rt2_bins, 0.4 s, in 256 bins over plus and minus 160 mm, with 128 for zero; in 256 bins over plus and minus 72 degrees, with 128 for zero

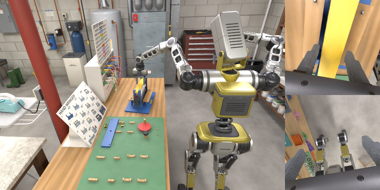R 395 -80 361, 0 0 -100, 0 -100 0, 110. L 395 539 188, 0 1 -100, -16 -99 -1, 51. Base. Camera -899 391 833, 86 9 -50, 8 -100 -4

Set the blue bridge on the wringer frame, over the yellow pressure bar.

0 128 128 128 128 128 128 0 95 141 167 128 128 130 138 128 128 128
